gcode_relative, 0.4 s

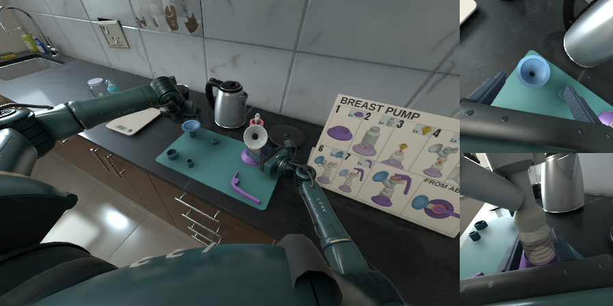R 590 96 54, 48 87 -13, 88 -48 0, 47. L 591 367 126, 55 13 -83, 25 -97 2, 101. Base. Head 19 46. Camera 106 27 527, 66 23 -72, 33 -95 0

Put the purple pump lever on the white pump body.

T1 G91 G1 X0.0 Y0.0 Z0.0 A0.0 B0.0 C0.0 S37.8
T2 G91 G1 X0.1 Y4.0 Z-1.6 A-0.2 B0.3 C0.3 S101.5
